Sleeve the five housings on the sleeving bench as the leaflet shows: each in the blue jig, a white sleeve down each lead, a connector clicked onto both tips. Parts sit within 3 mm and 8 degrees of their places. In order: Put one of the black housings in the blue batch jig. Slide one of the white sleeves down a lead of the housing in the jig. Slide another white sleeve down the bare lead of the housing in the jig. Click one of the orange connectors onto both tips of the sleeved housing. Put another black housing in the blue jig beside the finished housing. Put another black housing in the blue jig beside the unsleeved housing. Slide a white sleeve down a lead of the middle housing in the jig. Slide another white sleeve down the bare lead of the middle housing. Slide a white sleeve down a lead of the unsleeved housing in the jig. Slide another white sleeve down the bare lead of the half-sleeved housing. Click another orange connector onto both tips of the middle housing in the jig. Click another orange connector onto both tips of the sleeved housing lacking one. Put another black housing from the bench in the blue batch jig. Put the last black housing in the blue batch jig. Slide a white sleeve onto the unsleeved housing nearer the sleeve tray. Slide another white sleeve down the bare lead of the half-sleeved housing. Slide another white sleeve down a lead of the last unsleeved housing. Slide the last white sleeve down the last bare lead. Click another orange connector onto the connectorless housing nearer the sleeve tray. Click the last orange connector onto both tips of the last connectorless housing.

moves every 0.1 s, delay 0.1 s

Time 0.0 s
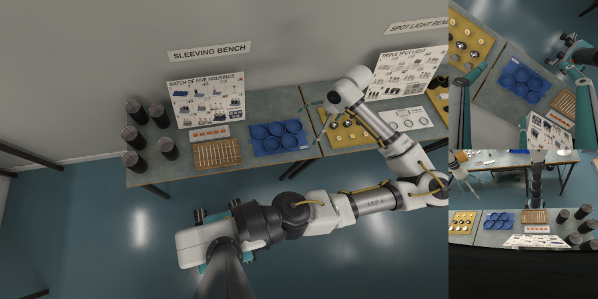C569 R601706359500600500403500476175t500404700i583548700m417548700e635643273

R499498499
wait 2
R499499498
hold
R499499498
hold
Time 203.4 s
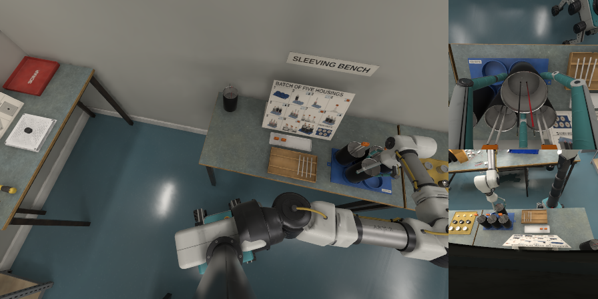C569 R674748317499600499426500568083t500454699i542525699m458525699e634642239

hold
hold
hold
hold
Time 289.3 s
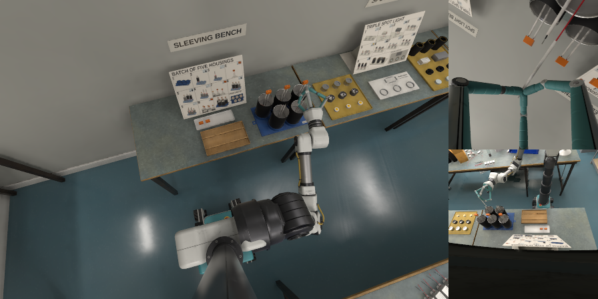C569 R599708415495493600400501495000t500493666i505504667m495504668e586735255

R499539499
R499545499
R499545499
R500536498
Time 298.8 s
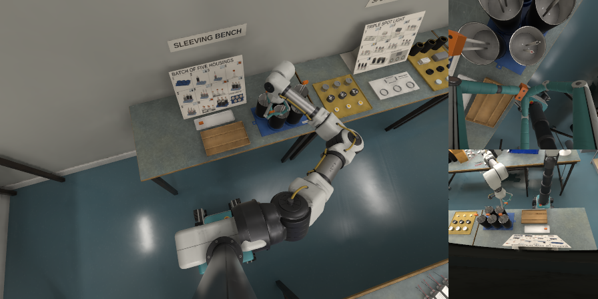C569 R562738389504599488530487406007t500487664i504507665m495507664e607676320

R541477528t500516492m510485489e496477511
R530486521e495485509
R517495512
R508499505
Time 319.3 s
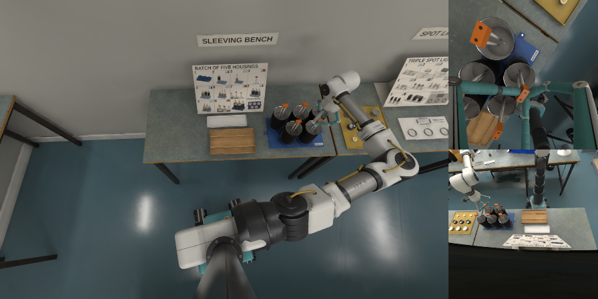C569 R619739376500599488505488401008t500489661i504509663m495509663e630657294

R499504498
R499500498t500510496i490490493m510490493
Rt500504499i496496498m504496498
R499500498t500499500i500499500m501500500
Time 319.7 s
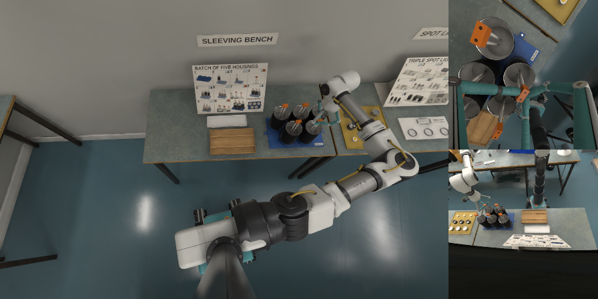C569 R619738375500599487505487401008t500489661i504509664m495509664e630657293

Rt500499500i501500500m499500500
Rt500498500i502500500m498500500
Rt500498500i502501500m498501500
Rt500497500i503501500m497501500
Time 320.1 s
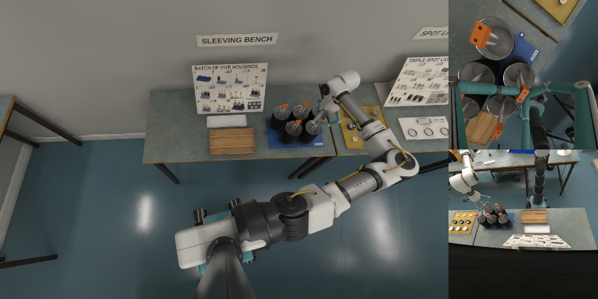C569 R618738375500599487505487401012t500486662i506510664m493510664e630657293

hold
Ri502501500m498501500
Rt500498503i507501502m495500502
Rt500498504i508500502m494500502
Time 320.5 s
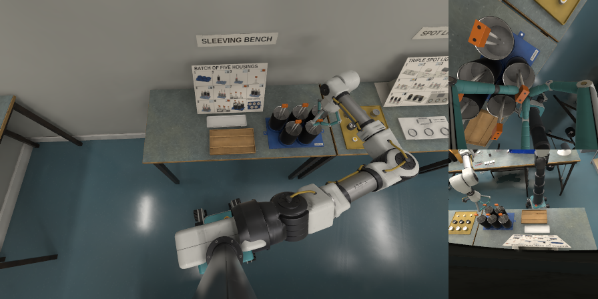C569 R618739375500599487505487401017t500484662i509511664m490511664e629657293

Rt500498504i507499502m494499503
Rt500498503
Ri502499501m498500501
hold
hold
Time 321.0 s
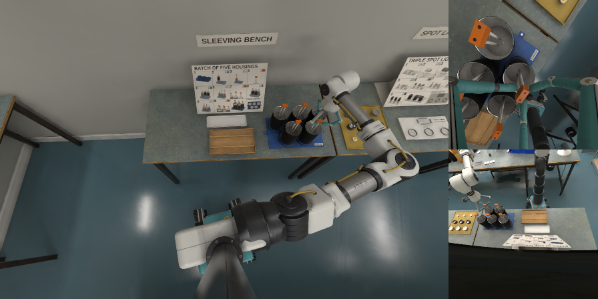C569 R618739375500599487505487401027t500480667i517510667m483511667e629657293

R499495499
R499490499t500497500i503502500m497501500
R499481497t500491500i507504500m492504500
R499473494t500486510i511507510m488506510
R500467485t500490519i508505518m491505518
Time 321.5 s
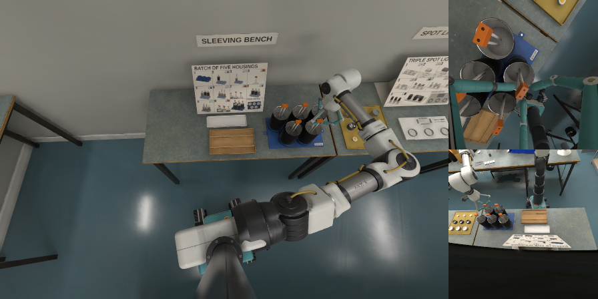C569 R617735374500599487505487401039t500474668i522513668m478513668e629656292

R500466474m496502515
R500468461t500496509i504502510m496502510
R501472452e512466459
R501476446e510464453
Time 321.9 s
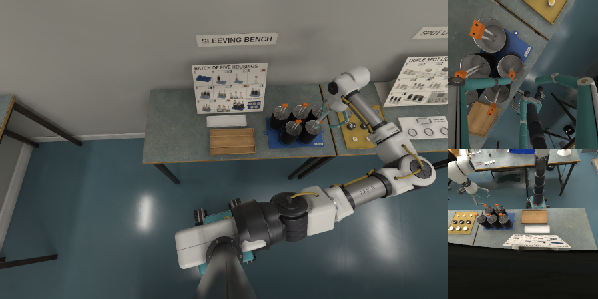C569 R618725366500599487505487401060t500463687i531518687m468518687e632649285

R501478445e508467449
R501481448
R501483454
R500487465
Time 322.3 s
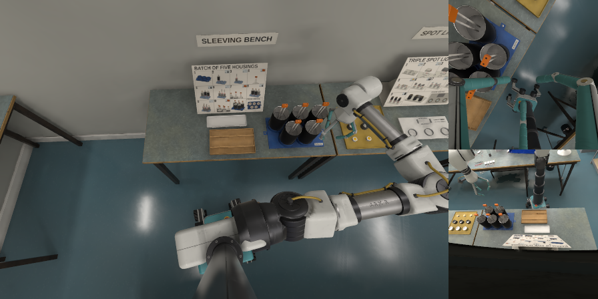C569 R618718349500599487505487401063t500462688i533519688m467519688e635637269

R500491476
R499495487
hold
hold
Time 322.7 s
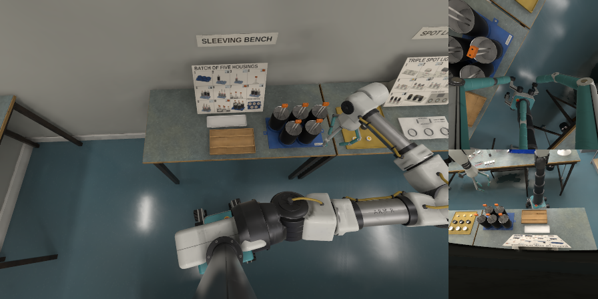C569 R619715341500599487505487401063t500462688i533519688m467519688e635632260

hold
R499498499
hold
hold
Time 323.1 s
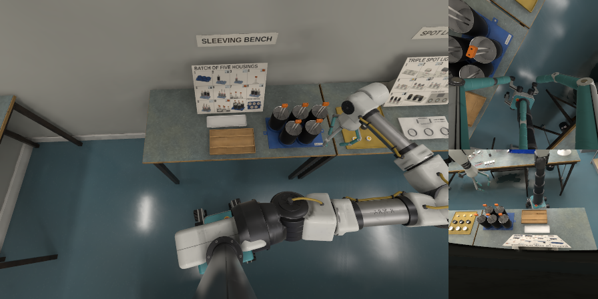C569 R619715341500599487505487401063t500462688i533519688m467519688e635631260

hold
hold
hold
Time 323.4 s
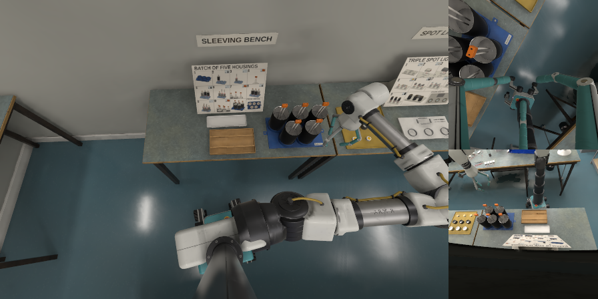C569 R619715341500599487505487401063t500462688i533519688m467519688e635631260

R498499499
hold
hold
hold
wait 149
done
